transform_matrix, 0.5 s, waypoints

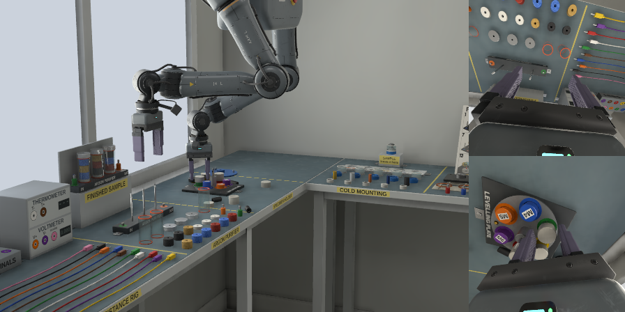R 331 -216 52, 0 0 -100, 87 50 0, 47. L 200 350 247, 0 0 -100, 0 100 0, 94. Base. Camera -930 2206 662, 41 -89 -19, -91 -42 -1
right matrix: -0.500 0.866 -0.003 0.331 0.866 0.500 -0.004 -0.216 -0.002 -0.005 -1.000 0.052; gripper: 0.047
left matrix: -1.000 0.000 0.000 0.200 0.000 1.000 0.000 0.350 0.000 0.000 -1.000 0.247; gripper: 0.094
base: 0.000 0.000 0.000

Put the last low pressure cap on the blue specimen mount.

right matrix: -0.501 0.866 -0.001 0.327 0.866 0.501 -0.004 -0.210 -0.003 -0.003 -1.000 0.078
